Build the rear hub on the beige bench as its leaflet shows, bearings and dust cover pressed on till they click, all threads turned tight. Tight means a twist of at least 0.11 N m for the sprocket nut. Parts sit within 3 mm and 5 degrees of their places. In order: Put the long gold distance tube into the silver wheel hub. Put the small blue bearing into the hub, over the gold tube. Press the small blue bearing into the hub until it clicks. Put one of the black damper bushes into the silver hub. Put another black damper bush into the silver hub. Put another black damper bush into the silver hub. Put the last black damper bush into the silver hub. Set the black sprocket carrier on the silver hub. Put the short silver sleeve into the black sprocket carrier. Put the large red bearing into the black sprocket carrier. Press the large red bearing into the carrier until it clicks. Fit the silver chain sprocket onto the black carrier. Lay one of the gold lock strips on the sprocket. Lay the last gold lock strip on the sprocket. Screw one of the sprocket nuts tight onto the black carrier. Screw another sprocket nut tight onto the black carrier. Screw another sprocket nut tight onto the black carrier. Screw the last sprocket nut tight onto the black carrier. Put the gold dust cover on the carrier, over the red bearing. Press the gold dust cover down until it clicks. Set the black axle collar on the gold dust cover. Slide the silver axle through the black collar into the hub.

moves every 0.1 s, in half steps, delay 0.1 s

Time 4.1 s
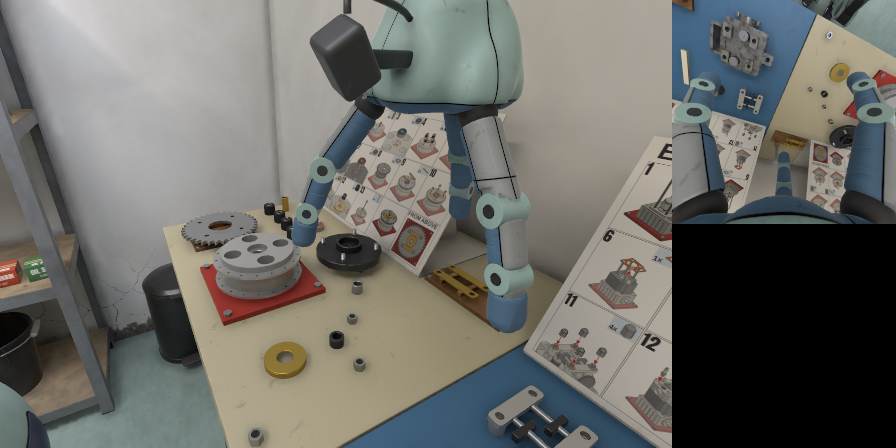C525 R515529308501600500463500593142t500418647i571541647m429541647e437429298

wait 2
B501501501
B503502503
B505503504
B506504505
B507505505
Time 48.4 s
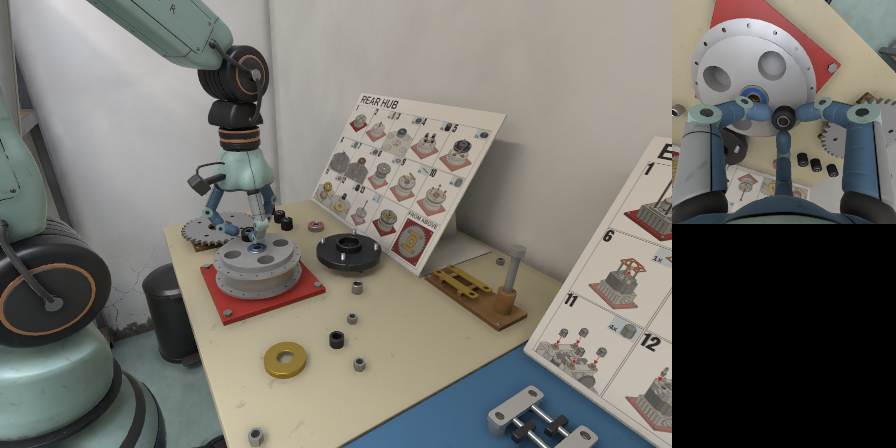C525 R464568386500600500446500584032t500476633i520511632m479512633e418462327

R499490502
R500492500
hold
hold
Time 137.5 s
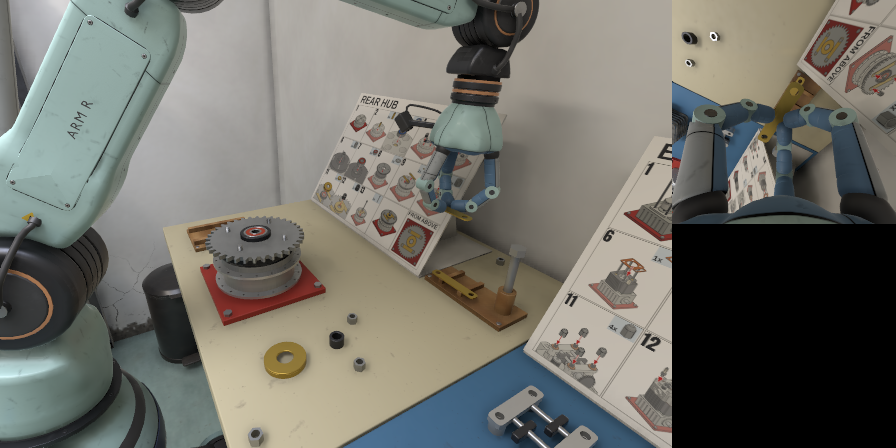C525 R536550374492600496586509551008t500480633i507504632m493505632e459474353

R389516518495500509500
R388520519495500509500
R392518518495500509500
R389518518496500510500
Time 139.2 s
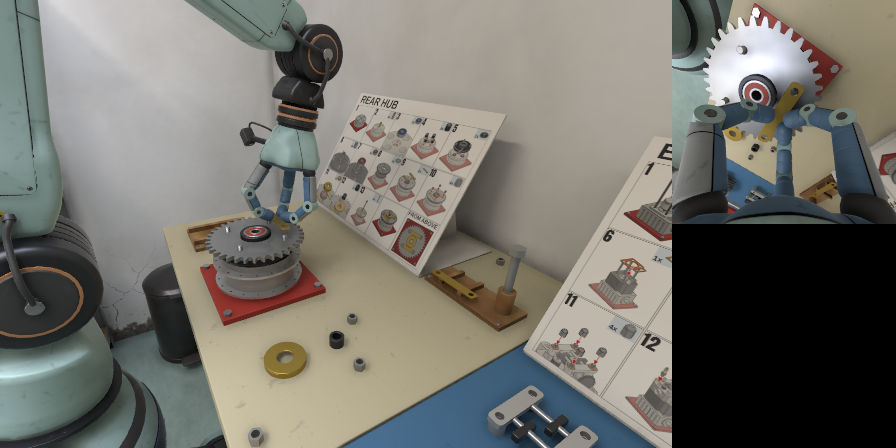C525 R478560383480597489584523550008t500480633i507504632m493505632e428463342

R502506501500504500500
R502508501498504499500
R500510500
R498510499
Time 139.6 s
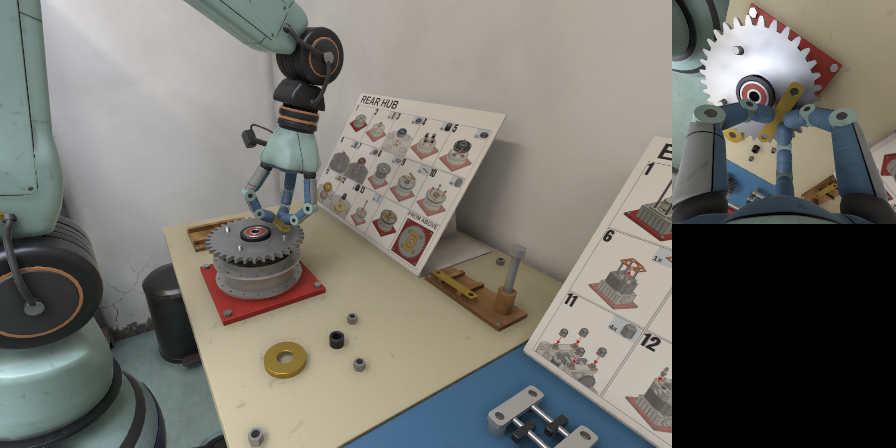C525 R478561383481597489585522548008t500480633i507504632m493505632e429463342

R500510500
R500510500
R500508500
R500506500
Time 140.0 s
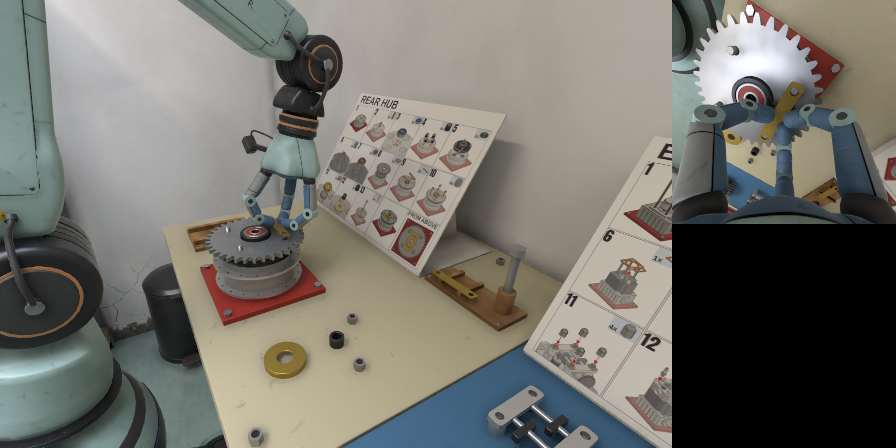C525 R478563383481597489585522548008t500480633i507504632m493505632e429463343

R500506500
R500506500
R500500500
hold
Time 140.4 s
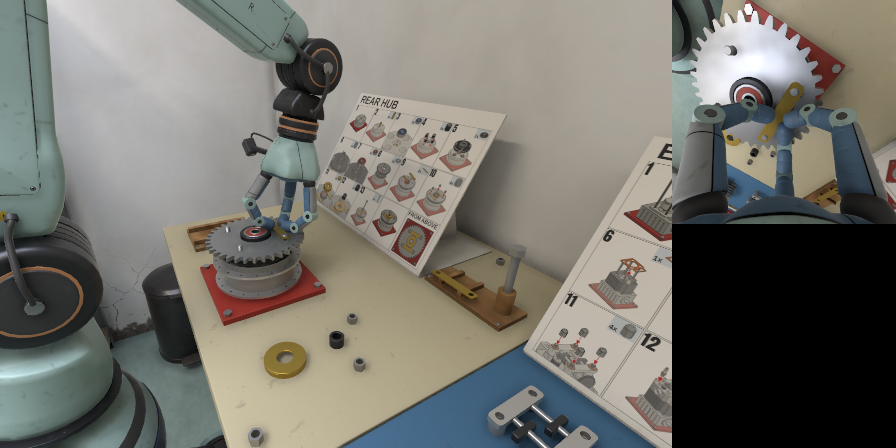C525 R478564383481597489585522548008t500481632i507504632m493505632e430463343

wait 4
Rm504497497
Rt500503499i498498498m502498498
Rt500501500i504502500m496502500
Rt500499500i510505500m490505500
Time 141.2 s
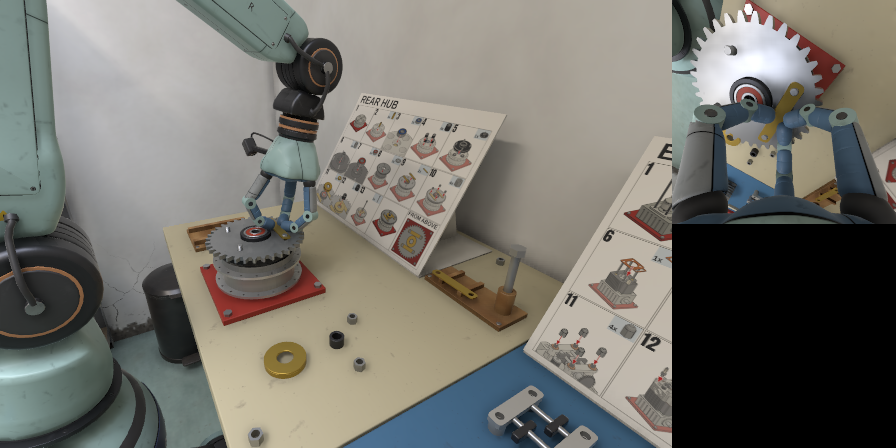C525 R478564383481597489585522548008t500481632i507505632m493505632e430463343

Rt500498500i512506501m489505501
Rm491504501
hold
Ri504502501m497502501
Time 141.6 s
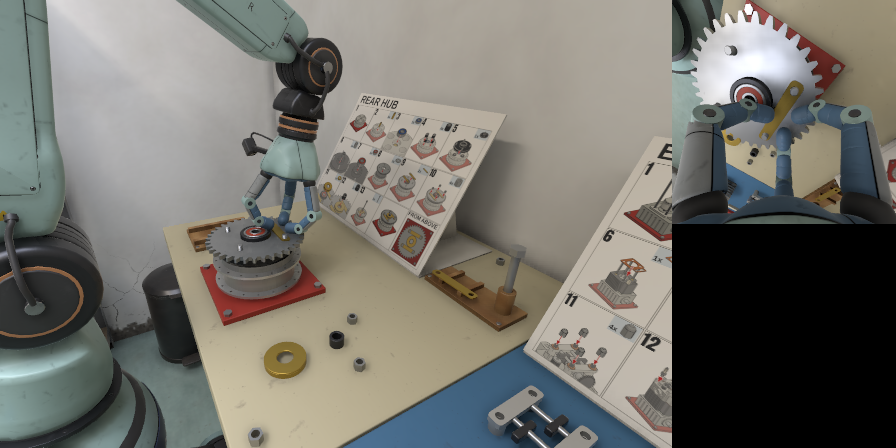C525 R478564383481597489585522548024t500479632i517510632m483509632e430463343

Ri503502501
Rm498502501
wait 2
R500488500t500497500i505503501m496503501
R504474501m495504501
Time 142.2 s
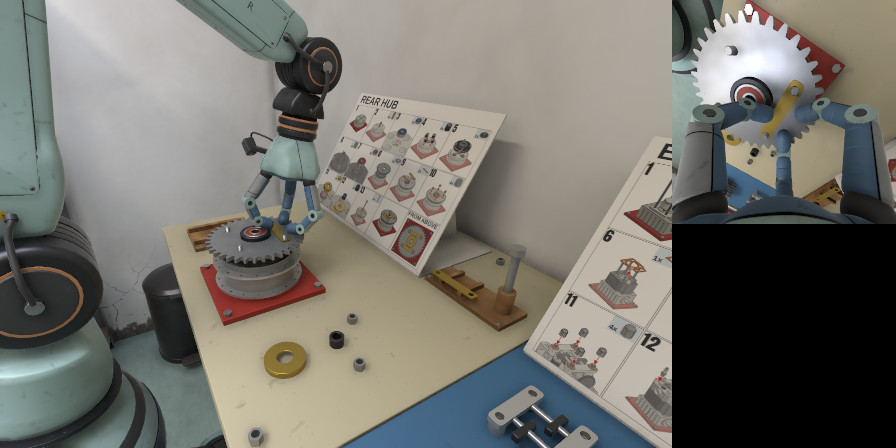C525 R478563383481597489585522548029t500478632i520511633m480511633e429463342

R525462495i502501500m498501500
R550460491501500498500i499500500
R576468486504500495500m501499499
R595480482502500494500
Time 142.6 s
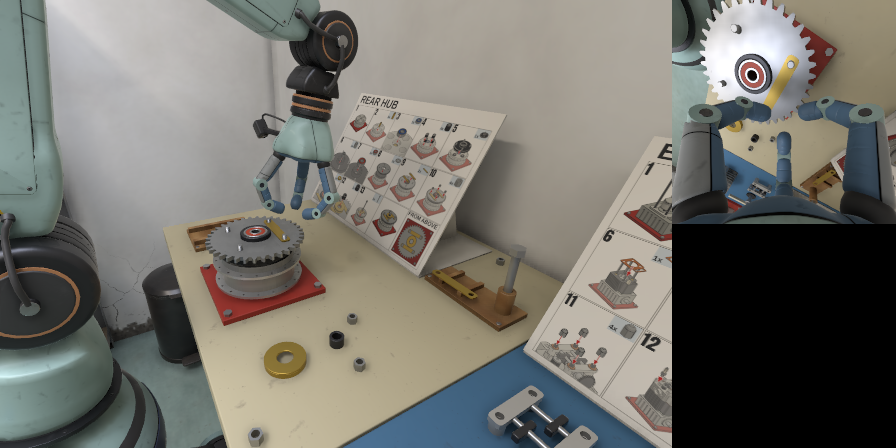C525 R488555381482598491585520548034t500476632i522513633m478513633e431463344

R605490480502500494500
R605496480504498493500
R606498478505498491500
R605498480504498490500
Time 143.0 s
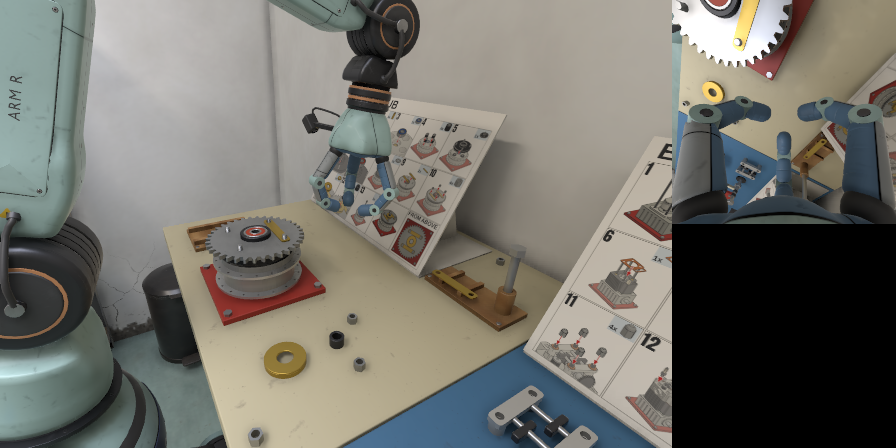C525 R511553377486599493586515549034t500476632i521513633m478513632e443467349

R606500481504500490500
R606500481505500491500
R606500481505498491500
R605502483502498491500
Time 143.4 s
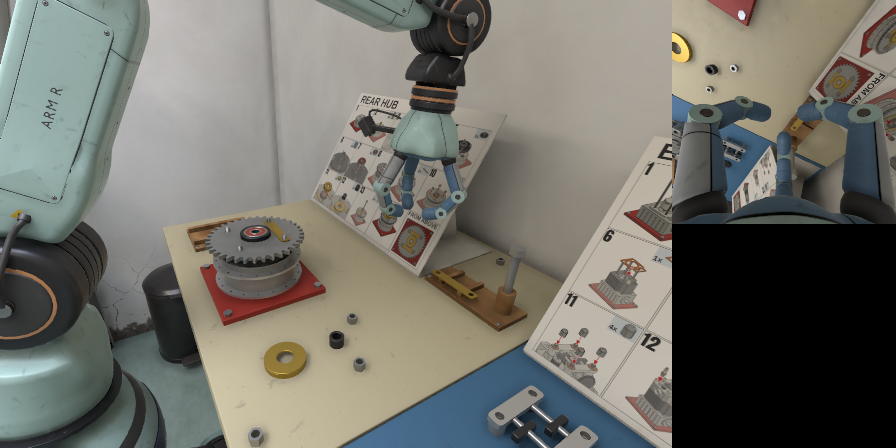C525 R534552373492600497586509550034t500476632i521513633m478513632e457473352

R604510484502498491500
R603522488505500491500
R586544498505500491500
R567562511
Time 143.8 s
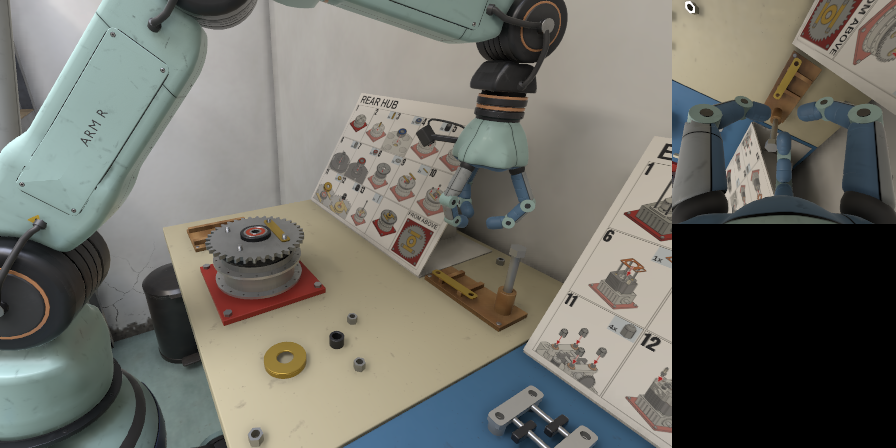C525 R555557370497600499586503551034t500476632i521513633m478513632e473483353

R538566517502500494500
R511558520
R498540517
R495526512
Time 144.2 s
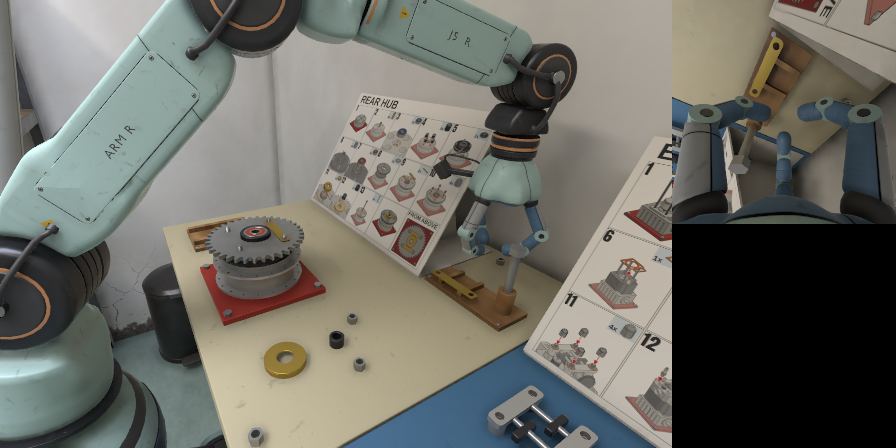C525 R560569374499600500586501551034t500476632i521513633m478513632e478488355

R499514504
hold
R500500500
hold
hold
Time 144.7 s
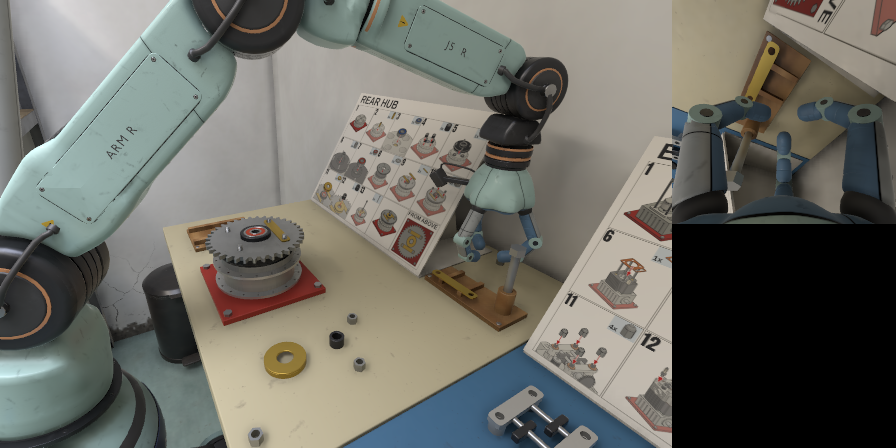C525 R560570374499600500586500551034t500476632i521513633m478513632e478488355

hold
R496504502498498499500
R493508502
R487518502
R482528503
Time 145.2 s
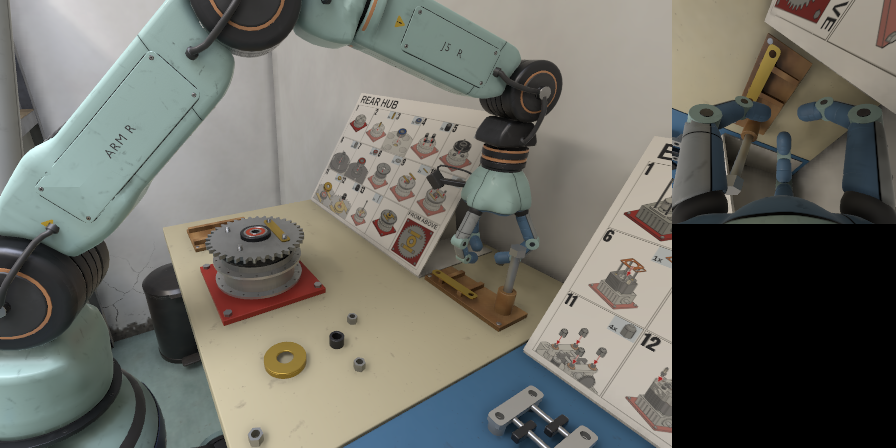C525 R558573375500600500586500551034t500476632i521513633m478513632e477487356

R477530499
R473528495
R471524491
R472516489501500498500
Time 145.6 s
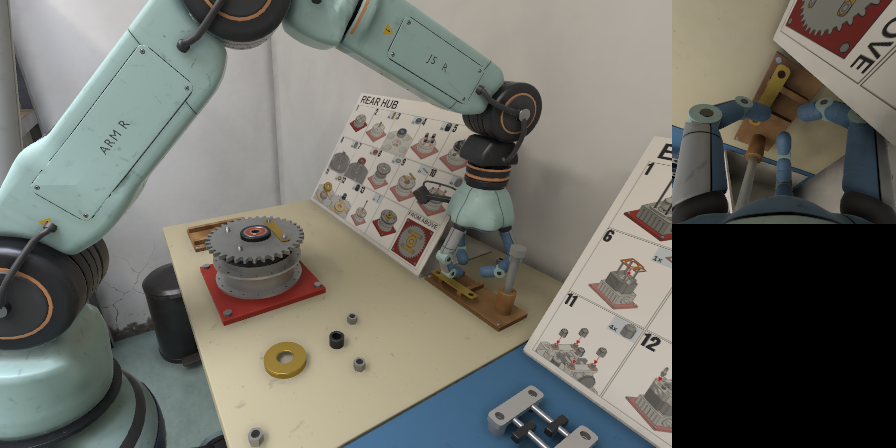C525 R553579374500600500586500551034t500476632i521513633m478513632e474485355

R478510489501500496500
R487508491502500494500
R494508495505500491500
R498510499506500490500
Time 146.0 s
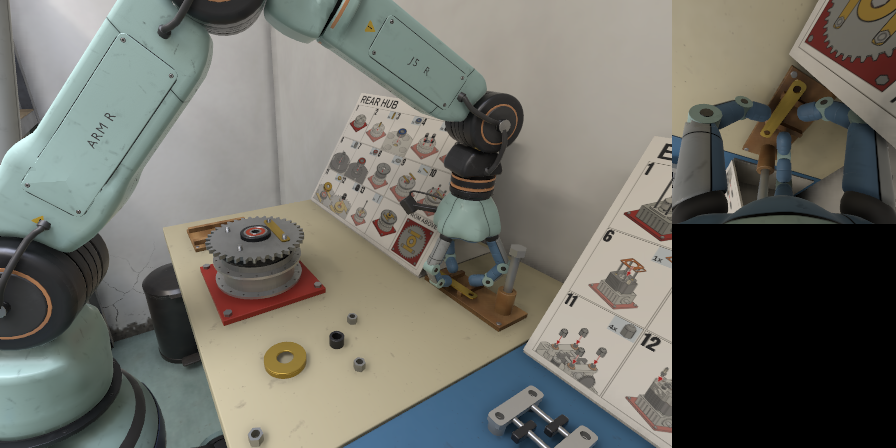C525 R550581372505600502586495551034t500476632i521513633m478513632e470481354

R500508500506500490500
R502506501504500493500
R509502505504500493500
R518502510507500492500
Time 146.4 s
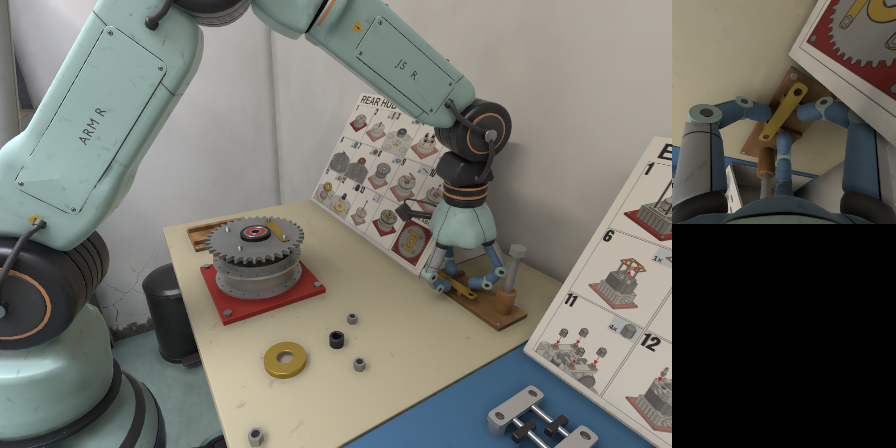C525 R550582373511599506585487551033t500476632i521512633m478513632e469480353

R521502513507500492500
R521500513505500491500
R521500513
R521502513
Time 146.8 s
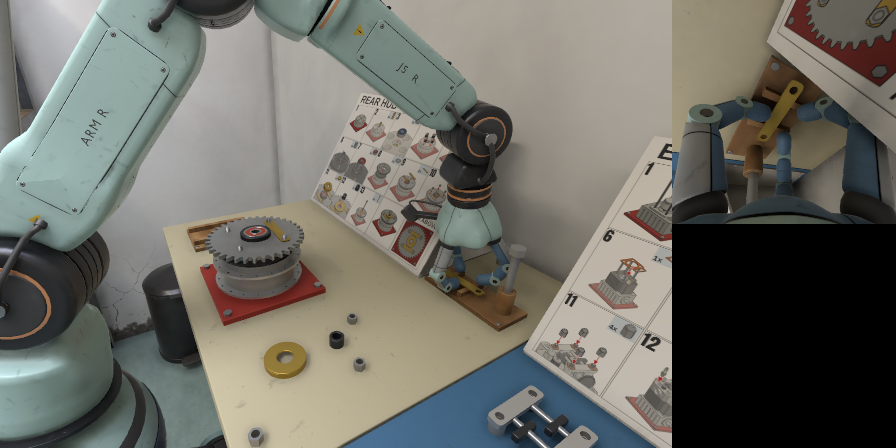C525 R555582376516598509584481551033t500476632i521512633m478513632e470481354

R519502511
R515500510
R509502505498500506500
R503502503492500512500
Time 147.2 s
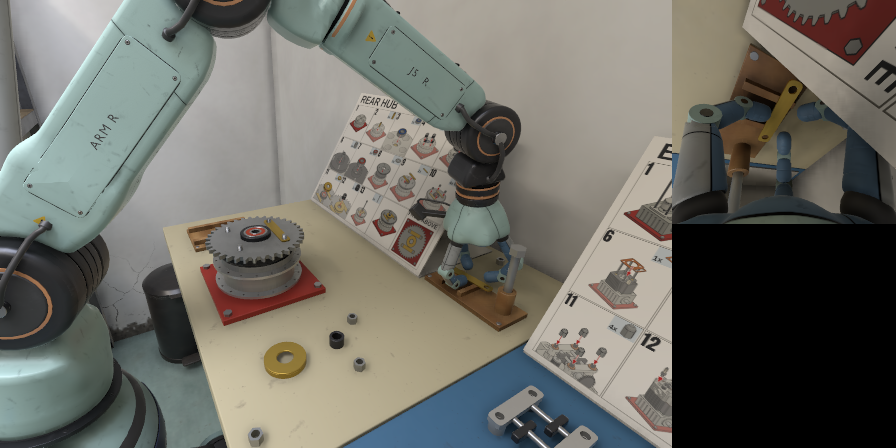C525 R558582377515599509585483551033t500476632i521512633m478513632e473483355

R502502501489500519500
R500502500487500521500
R501502498491500513500
hold
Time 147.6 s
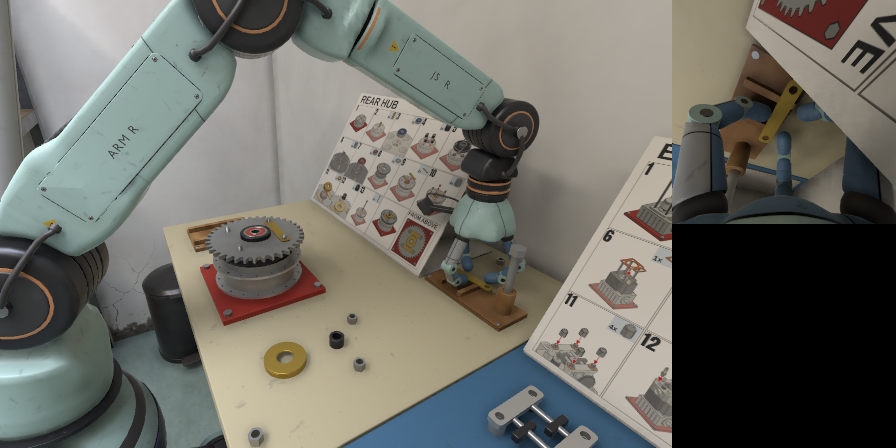C525 R558583377502600501586498551033t500476632i521512633m478513632e479489357

hold
hold
hold
Rt500504500i496497500m504498500
hold
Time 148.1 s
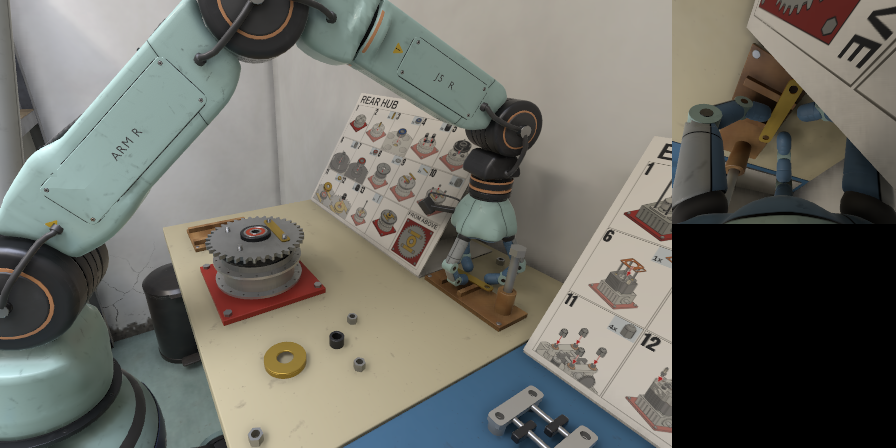C525 R558583377502600501586498551032t500476632i520512633m479512632e479489357

Rt500504500i495497499m504498500
Rt500503500i495497499m504498500
Rt500503500i495498500m504498500
Rt500503500i496498500m504497500
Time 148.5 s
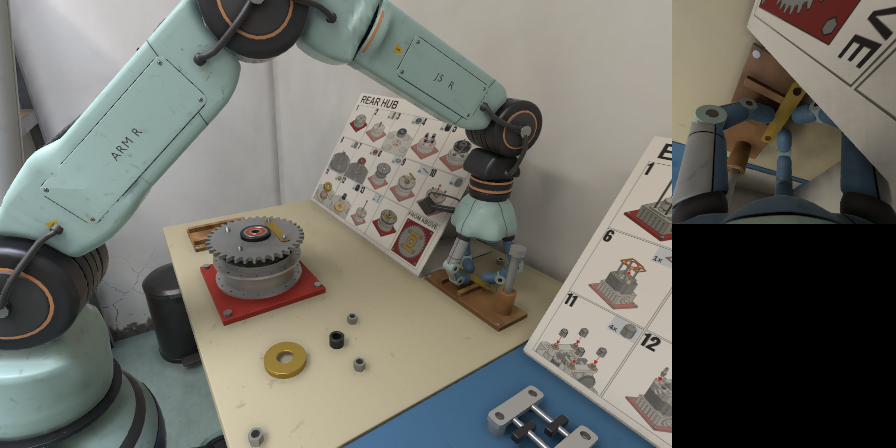C525 R558583377502600501586498551021t500481633i515509632m484510632e479489357

Rt500498500i496498500m504497500
Ri501500500m504497500
Rm504497500
Rm504497500
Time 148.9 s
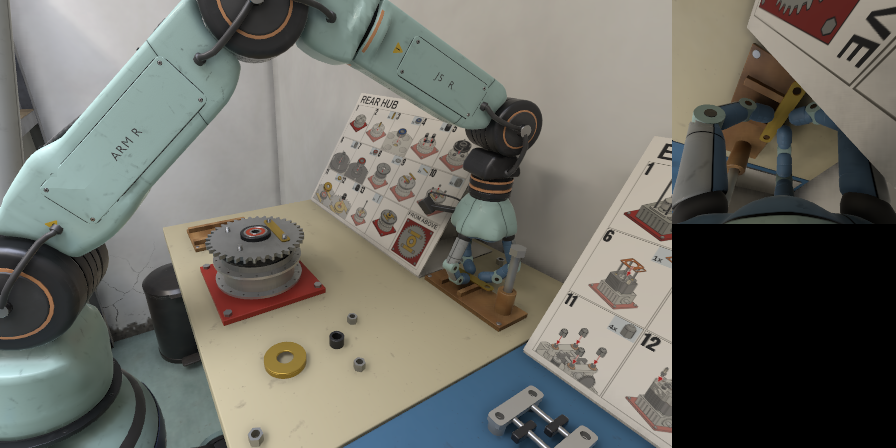C525 R558583377502600501586498551018t500479633i513508633m488508633e479489357

Rm504497500
Rm505497500
Rt500502499i499499499m501499499
Rt500504498i496498498m502498497
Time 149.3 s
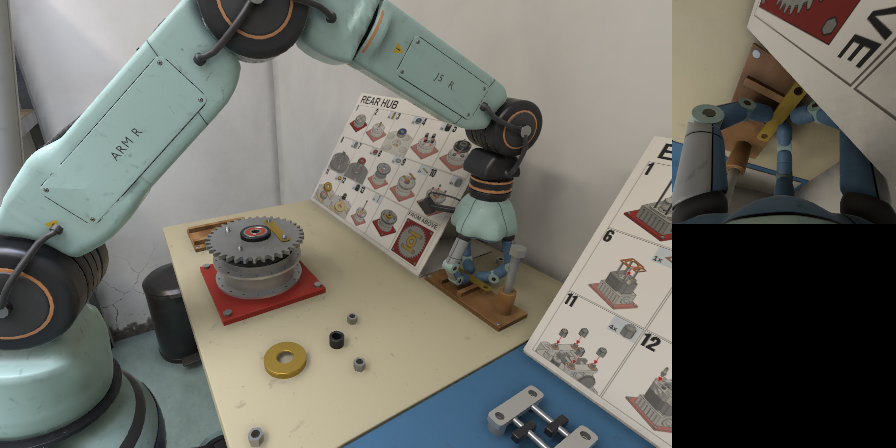C525 R558583377502600501586498551016t500478633i514508633m492506633e479489357

Rt500506497i494496496m504496495
Rt500505498i495497497
Ri498498499m503497498
hold
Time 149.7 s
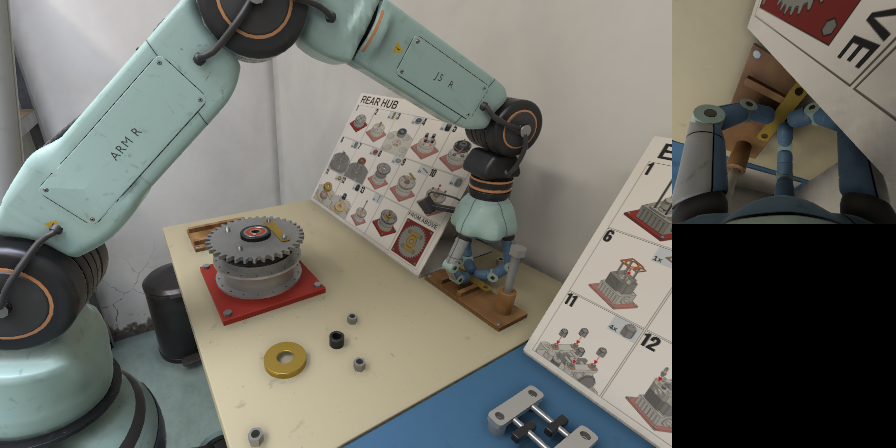C525 R558583377502600501586498551011t500480632i511507631m493505631e479489357

hold
R500488500
R503470497
R502442489
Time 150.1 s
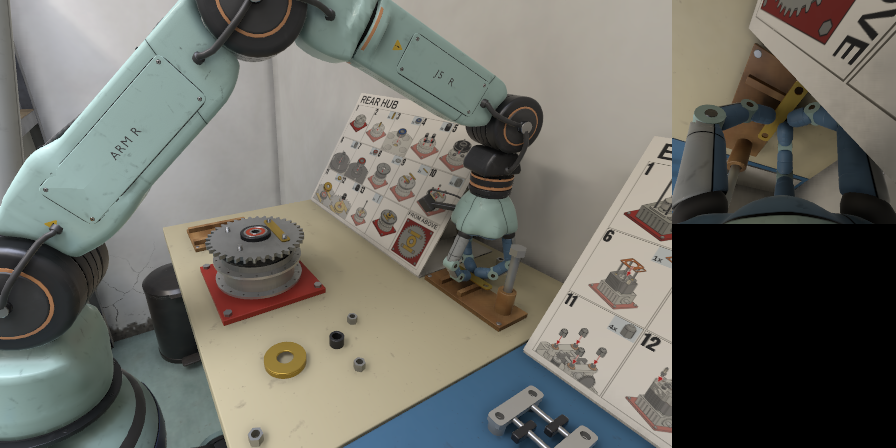C525 R558580377502600501586498551011t500481632i511507631m493505631e478488357

R499418480
R481408476501500498500
R460410476
R431428482501500498500
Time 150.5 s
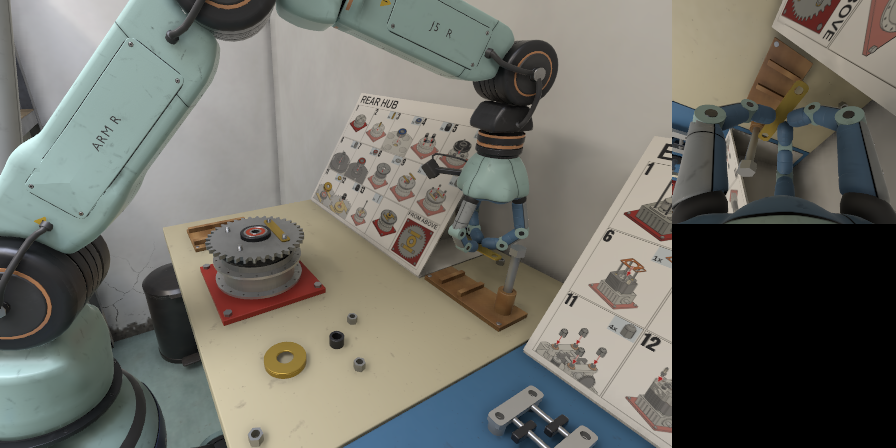C525 R554561372503600501586496551011t500481632i511507631m493505631e470480353

R409452489501500498500
R398476496501500498500
R394494500501500498500
R391504503501500498500
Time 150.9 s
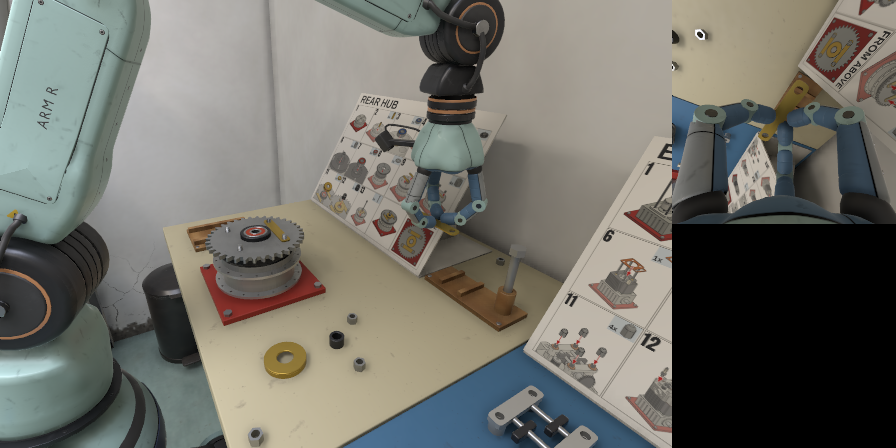C525 R533555371506600503586494551011t500481632i510507631m494505631e448469349

R390506505501500498500
R390506505
R391506503503500500500
R391506503
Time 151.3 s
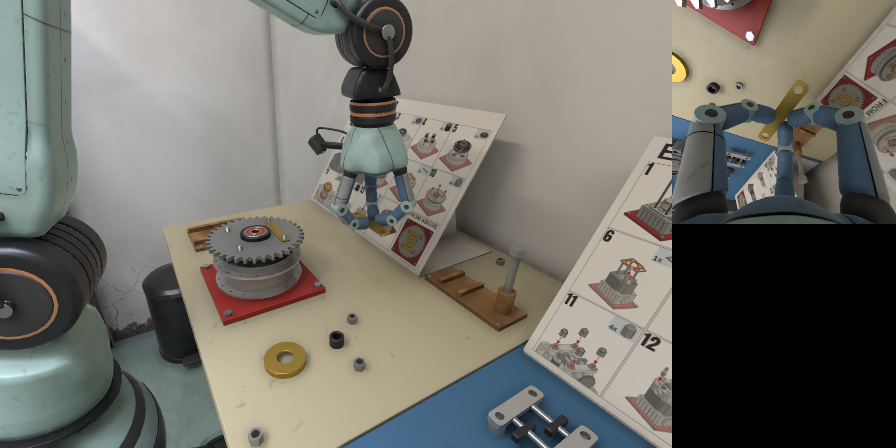C525 R509557372508600504585491551010t500481632i510507631m494505631e427463343

R393506505501500498500
R393506505
R391506503
R395506505502500501500
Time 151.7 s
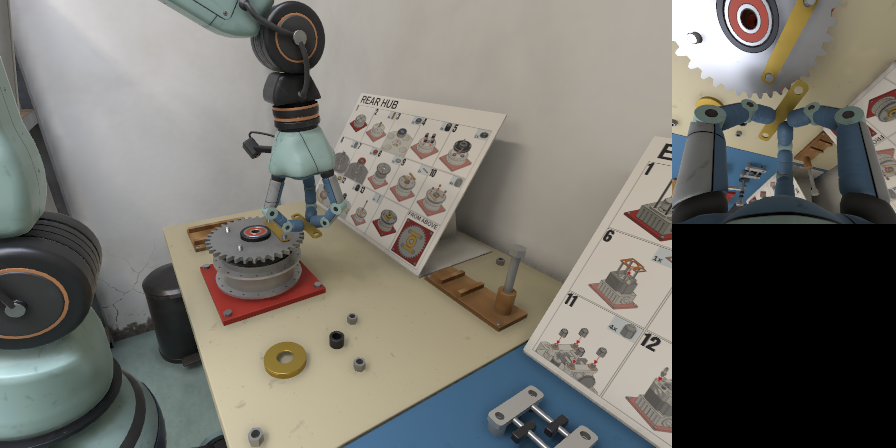C525 R485558373510599505585489551010t500481632i510506631m494505631e409462332

R402506503503500500500
R415506503
R434504503
R455502503
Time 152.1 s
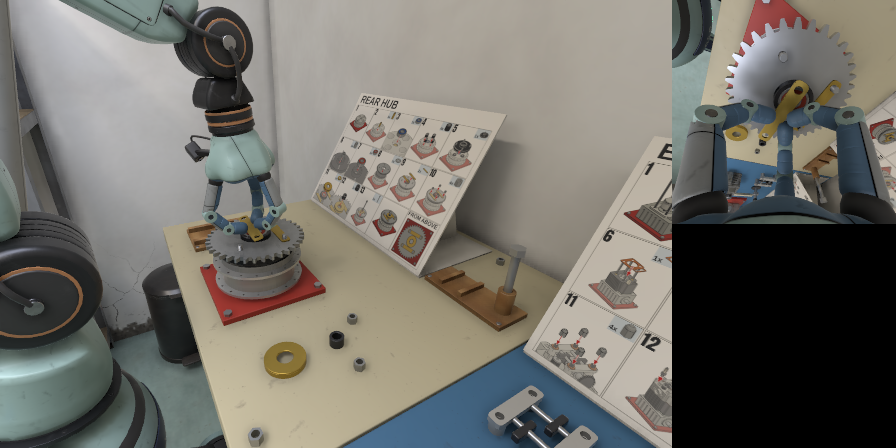C525 R467560373511599506585488551010t500481632i510506631m494505631e400465317

R473500503
R487500502
R497500500500500500500
hold
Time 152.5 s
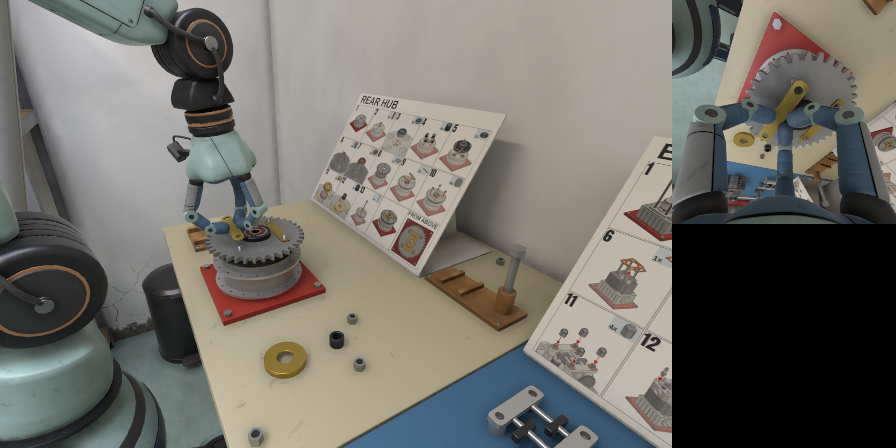C525 R463560374510599506585488551010t500481632i510506631m494505631e400466313

hold
hold
R500502500500498500500
R500504500500496500500
R500508500
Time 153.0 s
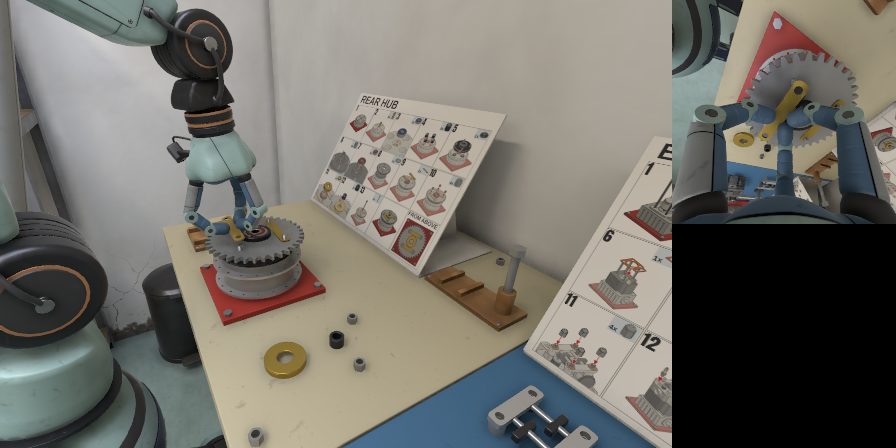C525 R463560374510599506585488552010t500481632i510506631m494505631e400466313

R500510500
R500510500
R500508500
R500506500
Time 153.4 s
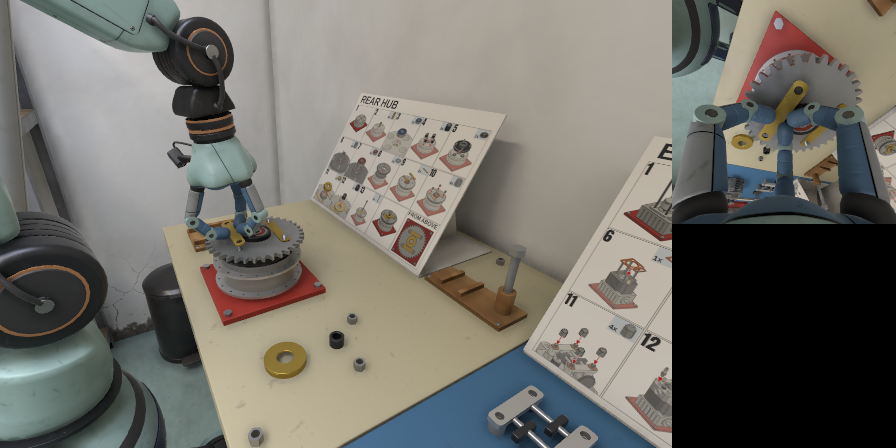C525 R463562374510599506584488552010t500481632i510506631m494505631e400466314

R500506500
R500508500
R500508500
R500506500
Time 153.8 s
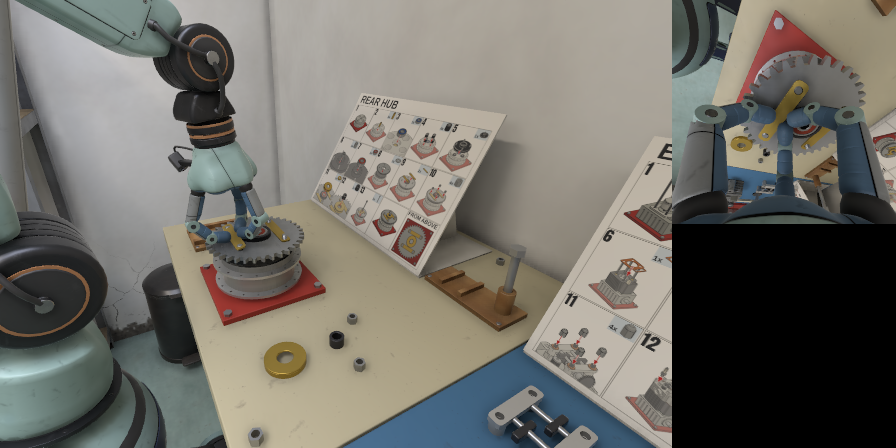C525 R463563374510599506584488552010t500481632i510506631m494505631e401466314

hold
R500500500
hold
hold
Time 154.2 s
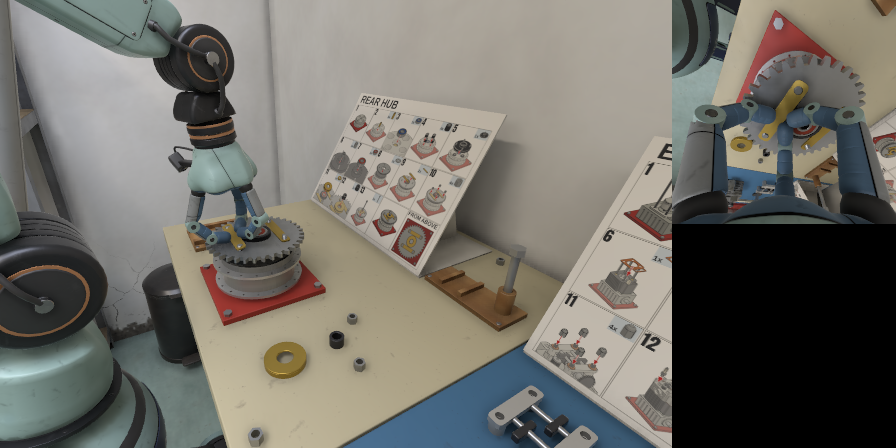C525 R463563374510599506584488552010t500481632i510506631m494505631e401466314

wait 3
Ri499499499
Rt500502499i501500500m497500500
Rt500499500i506503501m491503501
Rt500498501i508504502m488505502
Ri508504502m489505502
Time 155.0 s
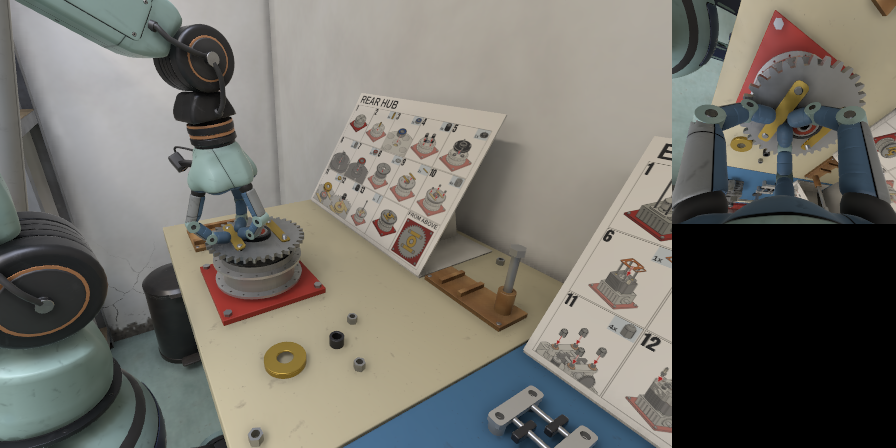C525 R463563374510599506584488552017t500480632i514508631m488507631e401466314

Rt500498501i507504503m491505502
Rt500499500m493504502
Ri504502502
Ri504502502
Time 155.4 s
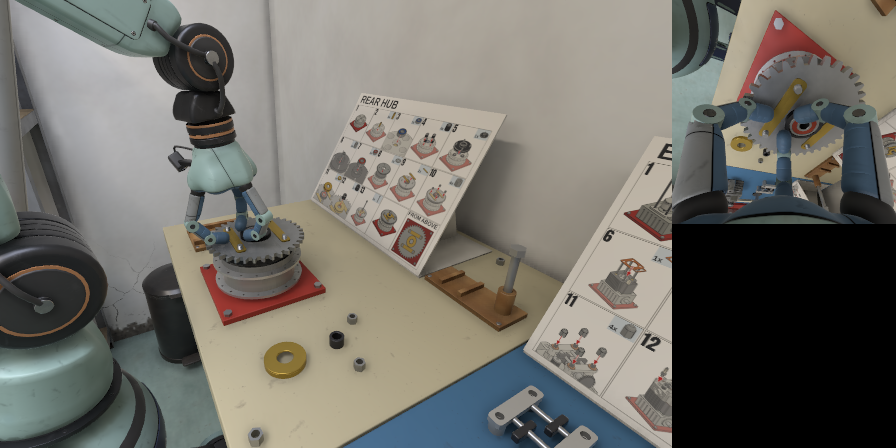C525 R463563374510599506584488552028t500479633i518511632m480512632e401466314

hold
Rm499501502
Rm499500502
Ri502501503m500500502
R500498500t500499500i503502503m499501502
R500486500
R511474499m499500500
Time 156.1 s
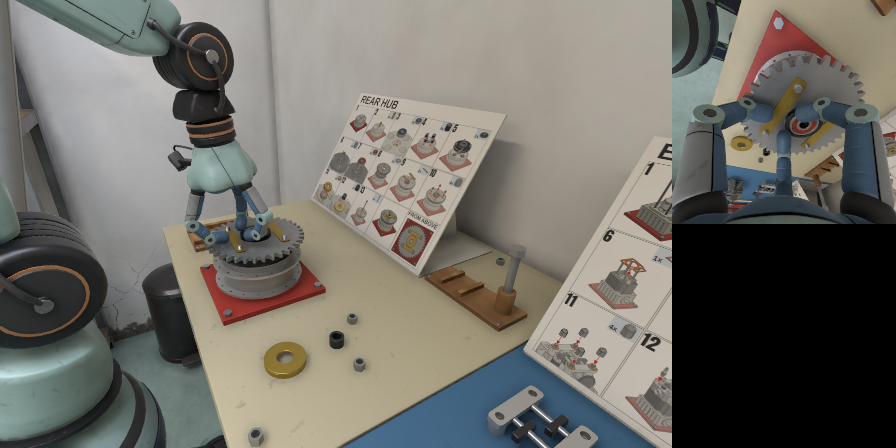C525 R463562374510599506584488552030t500478633i521512634m479512634e400466314

R539466497i499500499m501499499
R568470492i498499498
R593482491
R606496491
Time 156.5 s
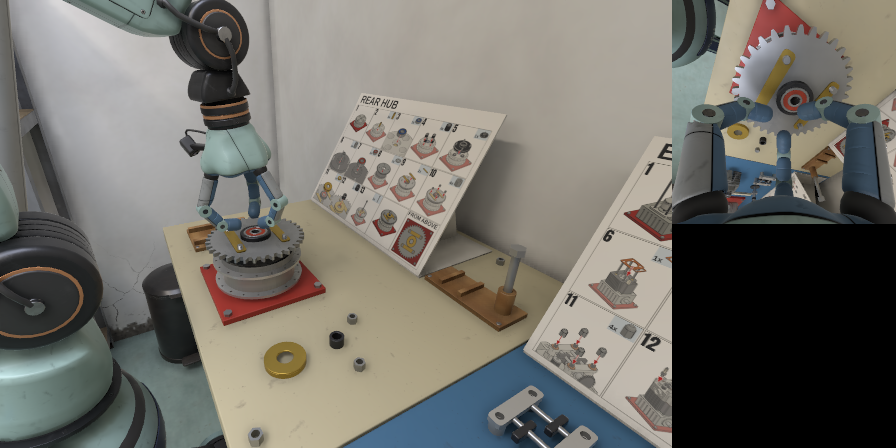C525 R473556373510599506584488552031t500478633i521512633m480512633e401464325

R614504490m501500499
R614508493498494499500
R612508496500476497500
R611510501500456497500
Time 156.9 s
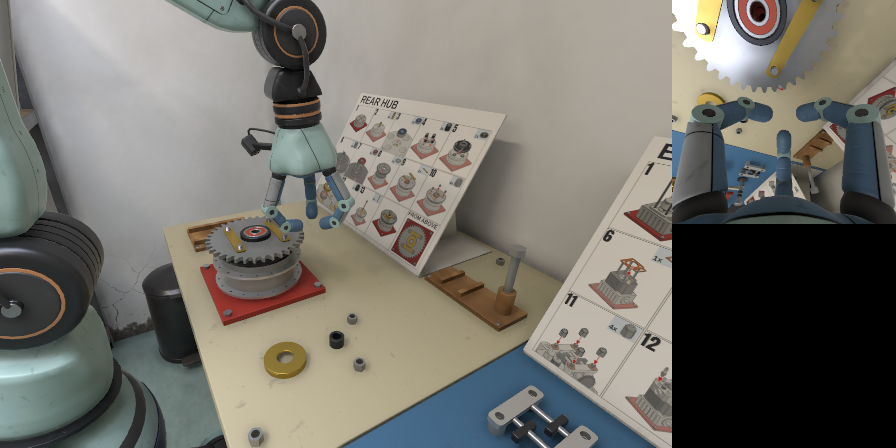C525 R498557371509599506582489556030t500478633i520512633m481511632e419462340

R610510505500442494500
R611510509498432493500
R612510515499426492500
R609510521499422492500
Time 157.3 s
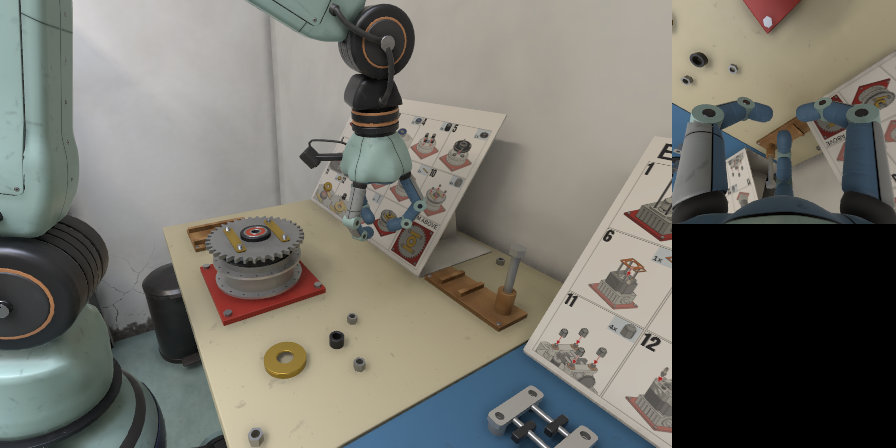C525 R522558372508599509549488586030t500478633i520512633m481511632e441466348

R608510525501420490500
R608510531502418489500
R607510532502418489500
R608512538501416487500
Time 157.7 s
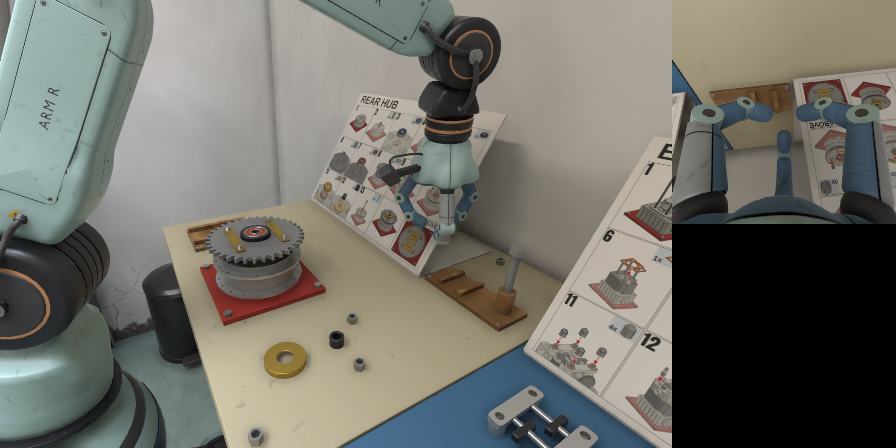C525 R545560377507599514492486599030t500478633i520512633m481511632e463476352

R605516544502418486500
R600522547503422487500
R591532547503430487500
R577542548503438487500
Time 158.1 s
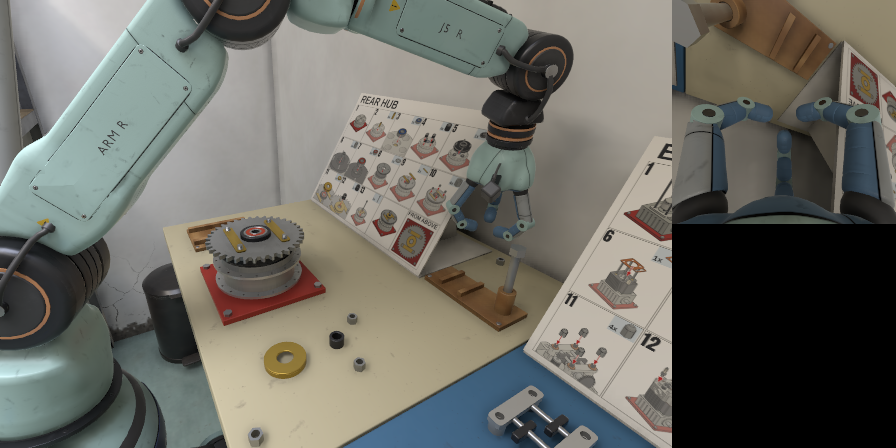C525 R567564386505598518437489577030t500478633i520512633m481511632e483493356

R553548543502450489500
R529548531502464491500
R510536519502478494500
R501522511501488496500
